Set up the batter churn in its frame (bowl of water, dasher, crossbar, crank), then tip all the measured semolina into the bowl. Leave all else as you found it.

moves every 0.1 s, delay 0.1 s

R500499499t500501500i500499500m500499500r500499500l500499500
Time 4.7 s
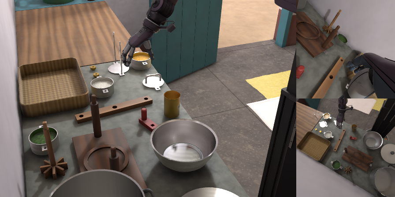C534 R493646529500600500410500457081t513490603i518589604m503590605r489590602l476588586e547549561

R505501493498497501500t500512501i500488501m500488500r500488500l500491504
R513504485496493503500t500511501i500486501
R522506477494488505500t500514501i500487501m500488500r500489500l500493504
R527507472492485507500t500512500i500489500m500488500r500489500l501486503
R529508468491484507500t500512500i500489500m500488500r500488500l501483502
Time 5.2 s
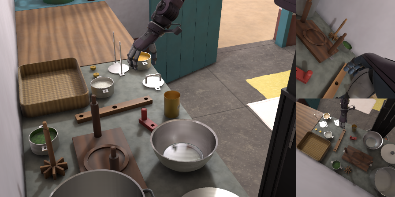C534 R498648523496600494416493447060t513503605i518574606m503577605r490577602l476579590e552553562

R530509467490483507500t500511500i500490500m500488500r500488500
R529509466490483507500t500505500i500498500m500499500r500494500l500497500
R529510467490483508500t501521496i500491498m500495499r500494500l500499500
R528510466490483507500t500503500i500496500m500495500l500499500
R529510466490483507500t500501500i500497500m500495500
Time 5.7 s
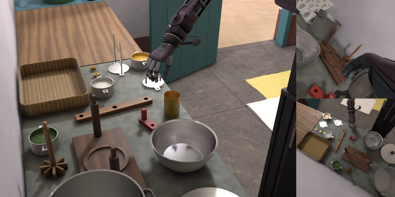C534 R512652506487596475436473428029t513522604i518561605m503565605r490563602l477564592e570569561

R528509466490483507500t500504500i500497500m500498500e524531483
R529509467490483507500t500497500i500501500m500499500e522530482
R529509467490482507500i500501500
R528510467490483507500
R527512467490483507500
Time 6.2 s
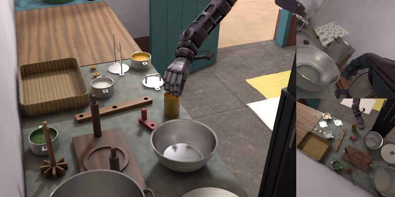C534 R526656489486589456463454419029t513519604i518560605m503561605r490561602l477563592e581584553

R526516468491484507500
R520519475494487505500
R511521486497493502500
R503516495
hold
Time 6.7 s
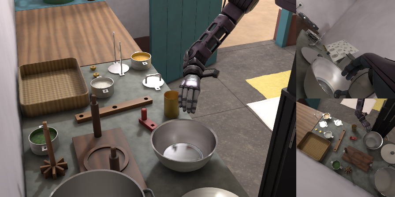C534 R536665478488582444484443420030t513518604i518561605m503561605r490561602l477563592e583595543

R500502499500500500500
hold
hold
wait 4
R499508497
R498516496
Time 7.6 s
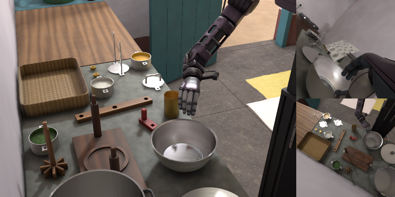C534 R535666478488582444484442420030t513518604i518561605m503561605r490561602l477563592e582596541

R498525494
R498528494
R498528494
R498524495
R498519495
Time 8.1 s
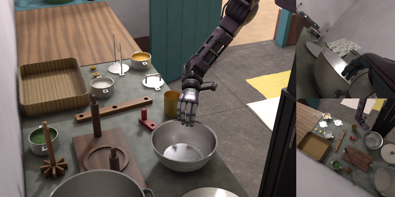C534 R535677476488582443484442420030t513518604i518561605m503561605r490561602l477563592e579603532

R499514496
R499508498
R500503499
hold
hold
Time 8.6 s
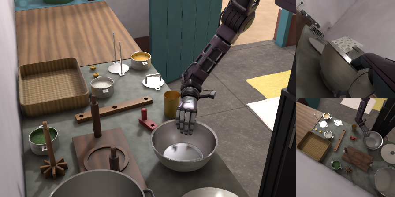C534 R534683474488582444484442420030t513518604i518561605m503561605r490561602l477563592e575606526

hold
Rt500504500i500495500m500495500r500495500l500495500
hold
Ri500495500m500495500r500494500l500495500
Rt500503500i500495500m500495500r500494500l500495500
Rt500503500i500495500m500495500r500494500l500495500
Ri500495500m500495500r500494500l500501500
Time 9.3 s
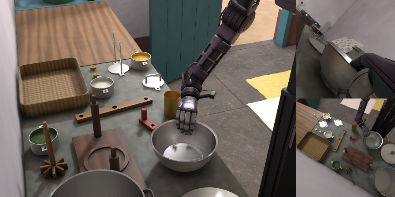C534 R534683474488582444484442420021t513522604i518555605m503555605r490555602l477557592e575606526

Rt500503500i500495500m500495500r500494500l500502500
Rt500503500i500495500m500495500r500494500
Rt500504500i500495500m500495500r500494500
Rt500504500i500494500m500495500r500495500
Rt500504501i500500499m500495500
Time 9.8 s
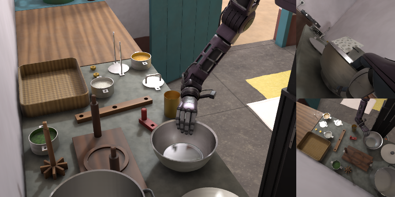C534 R534683474488582444484443420009t513526604i518548606m503547605r489546603l477558592e575606526

Rt500504500i500501499r500499499
Rt500505500
Rt500506500
Rt500505499i500499500m500497499r500499500
Rt501515494i499493498m500494497r501498499l500499500
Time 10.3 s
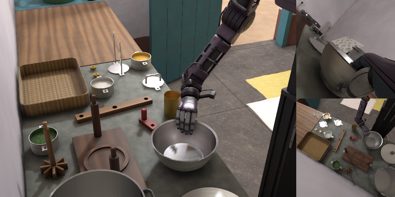C534 R534683474488582444484443420002t513531605i518548605m503543606r489544602l477558592e575606526

Rt503524488i499488495m501491495r501496498l500498500
Rt503527485i499487494m501490494r501495498
R500498498t503527486m501489494l500498500
R500493498l500498500
R500487499m501489494
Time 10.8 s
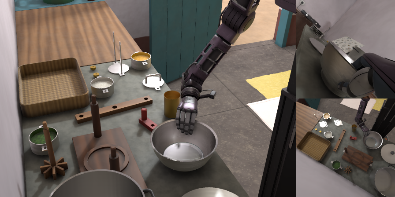C534 R534683474488582444484443420000t513534604i517544604m503543606r490543602l477556592e575606526

R500481500l501498500
R500477500
R500476499
R500479499l500498500
R500487499
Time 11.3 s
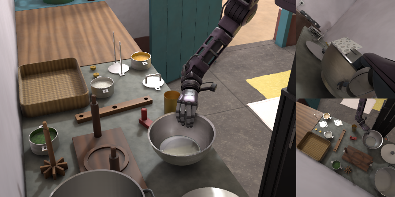C534 R534675474489583445484444419000t514533604i517544604m506542605r490541602l477554592e579602534

hold
R500498499l500498499
hold
hold
hold
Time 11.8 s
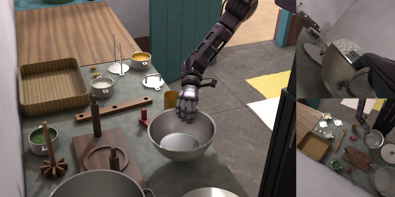C534 R534672474489582444484443419000t514533604i517544604m506542605r490541601l477551591e580600537

hold
hold
R501499499
hold
R501499499498500501500
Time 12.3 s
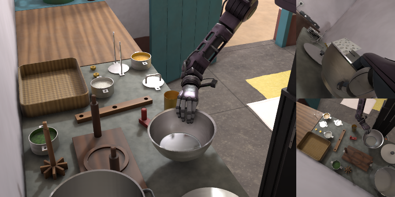C534 R534672474489582444484443419000t514533604i517544604m506542605r490541601l477550591e580600537

hold
hold
R500498499m498489494
hold
R500498499e503502503
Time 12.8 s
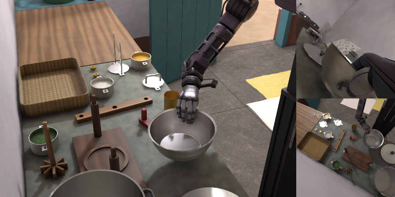C534 R534672474488582444484442420000t514533604i517544604m506541605r490541601l477550591e580600536

Re504504505
Rt501528485m500491495r500499500e504505508
Re503505510
Re503506511
R500498499m502494496e503507512
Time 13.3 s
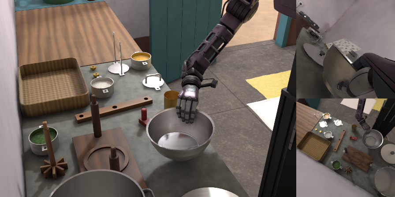C534 R534672474488582444484443420000t514533604i516544604m502541605r490540601l477550591e581602539

Re503508513
R500498499499500500500e503508514
Re502509514
Rt501527486m502492496e501509514
Re501509514
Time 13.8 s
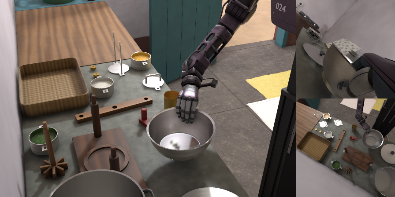C534 R534672474489582444484443420000t514533604i516544604m502541605r490541602l477550591e582606546

Re501509513
Rm500490494e500509512
Re500508512
Re499508511
Rm503493496e499508510
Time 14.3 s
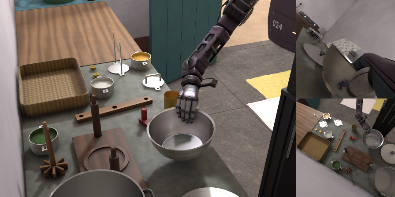C534 R534671474489582444484443420000t513533604i516544604m501541605r490541602l477550591e581610552

R500499499e499508510
Re499508510
Rt500527485m500490494e499508510
Re498508509
Re499507508
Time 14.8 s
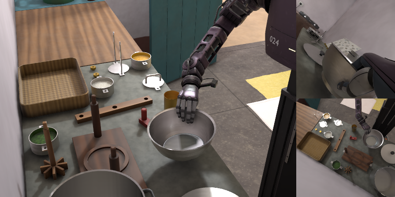C534 R534672474489582444484443420000t514533604i516544604m505542606r490541602l477550591e579613558

Re500506506
Re501505504
R500500499e502505502
Re502505501
hold
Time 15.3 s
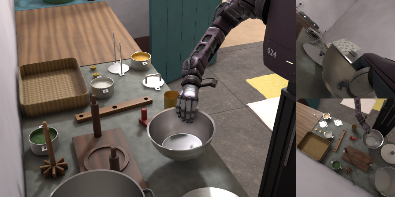C534 R534671474489582444484443420000t513533604i516544604m504541605r490541602l477550591e578615561

hold
hold
R494499497499505501500
R487499495499510501500
R480498494499515500500
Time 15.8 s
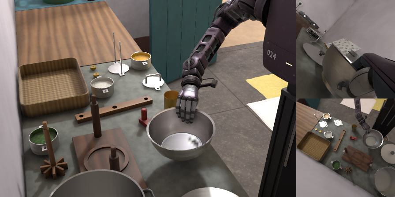C534 R533672474488582444482443420000t513533604i516544604m504541605r490541602l477550591e578616561

R477498493499518500500
R476498493499519500500
R476498493499519501500
R476498492499519501500
R476498492499519501500
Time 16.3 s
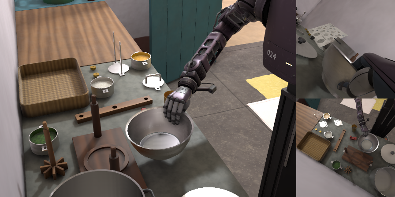C534 R522671472472582450460443429000t513533604i516544604m504541605r490541602l477550591e579621558

R477498492500519501500
R478498493500517501500e492513491
R483497494499513501500e492510492
R487497495499510501500e496509493
R493498497e501507494
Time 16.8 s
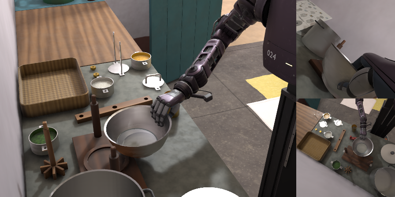C534 R511671469459582460441443443000t513533604i516544604m504541605r490541602l477550591e575627554

Re503504497
hold
hold
R494499496500500502500
R487500492500500503500
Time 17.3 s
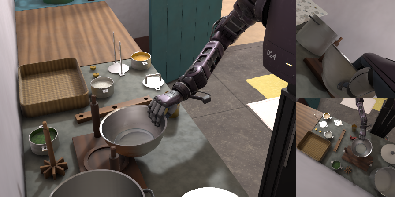C534 R509671469457582462438443446000t513533604i516544604m504541605r490541602l477550591e575628553

R479500488500500504500
R474501487500500504500
R471501486500500504500
R470501485500500504500
R471502485500500504500
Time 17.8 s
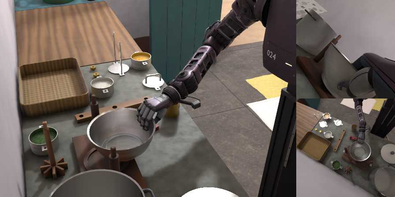C534 R498672465454581463441441445000t513533604i516544604m504541605r490541602l477550591e567633548

R474504487
R482508491500500503500
R491511495
R498512497
R500510499
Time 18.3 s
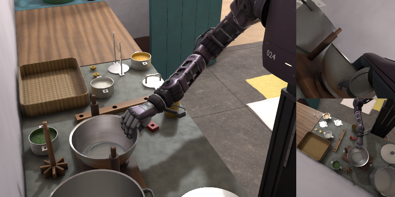C534 R487676460451579463443439445000t513533604i516544604m504541605r490541602l477550591e560638541

hold
R501501499
hold
R501499499
hold
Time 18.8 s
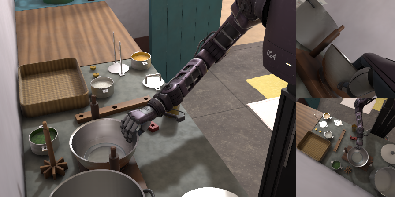C534 R487679459451579463443439445000t513533604i516544604m504541605r490541602l477550591e562640538

R501499499500500500500t499514494i500494498m500495497r500499500
Rt500499500i500499500m500499500r500499500
R500498499t500498500i500502500m500502500r500502500l500502500
R500498500t500496500i500504500m500504500r500505500l500505500
R502492500t499491500i500512501m501512500r500514500l500509501
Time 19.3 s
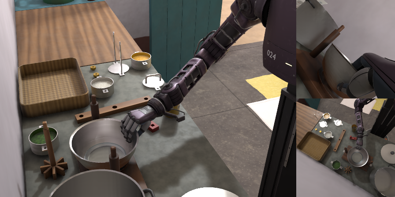C534 R487678459451579463443439445001t514530604i516545604m504542606r490541602l477551591e561640539

R504482502t499484500i500518501m500519500r500516500l500511501
R505471503t499488500i501512501
R506464503t500494500r500510500
R496461499501502497500i501501500m499503500
R478464492504504492500l500501500
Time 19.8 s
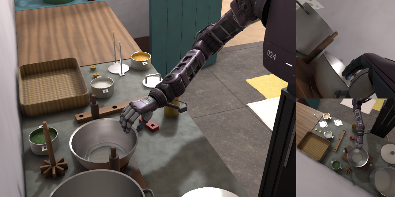C534 R488668461451579463443439445032t512516604i517561605m504561606r490559602l477563592e558633545

R460469487507505489500
R450474484508506487500
R446476483509507486500
R445475481509507485500
R445475481508507485500
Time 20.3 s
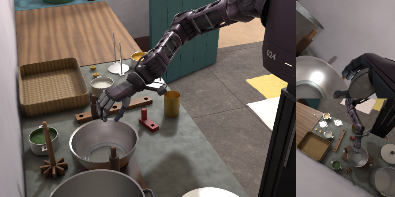C534 R470655456463590476428456446032t513517604i517561605m503562606r490562602l477564592e532619540

R445475481508507485500
R445475481508507486500
R446475480508507486500
R450478481507507487500
R455484483506506488500
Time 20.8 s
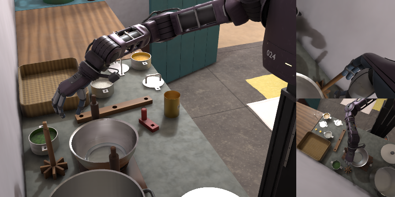C534 R443644448486599492415484451032t513517604i517561605m503562606r490562602l477564592e512610516

R463491486506505491500
R477502491504503495500
R491511496502502498500
R498512500
hold
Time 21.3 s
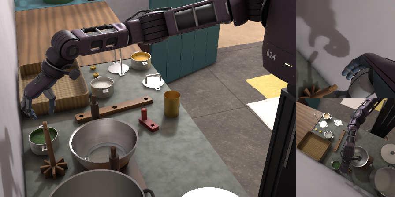C534 R428642443501600500410501456032t513517604i517561605m503562606r490562602l477564592e505600491

hold
hold
hold
hold
R502499500
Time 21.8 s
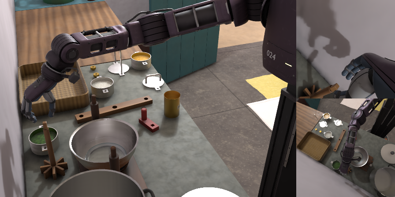C534 R428643443500600500410500456032t513517604i517561605m503562606r490562602l477564592e505601490

R503498500
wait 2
R501499500
hold
R501501500
R502509500
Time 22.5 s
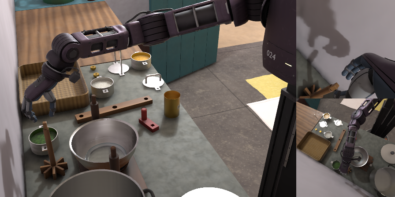C534 R428643444500600500410500456032t513517604i517561605m503562606r490562602l477564592e505601491

R502520500
R502528499
R502531499
R502526500
R502518500
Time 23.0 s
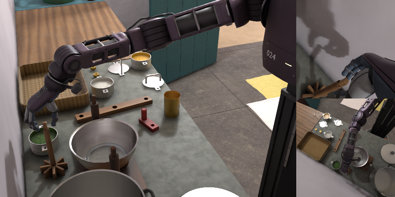C534 R428653444500600500410500456032t513517604i517561605m503562606r490562602l477564592e506605489

R501510500
hold
hold
hold
Rt500505500i500496500m500494500r500495500l500496500
hold
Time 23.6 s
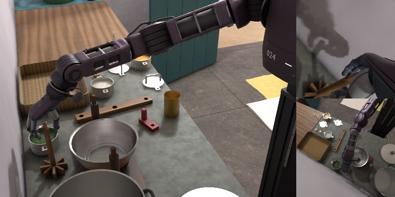C534 R428658444500600500410500456032t513517604i517561605m503562606r490562602l477564592e507607487

Rt500505500i500496500r500495500l500496500
Rt500504500i500496500m500494499r500495500l500495500
Rt500504500i500496500m500494500r500495500l500495500
Rt500504500i500496500r500495500l500495500
Rt500504500i500496500m500495500r500495500l500494500
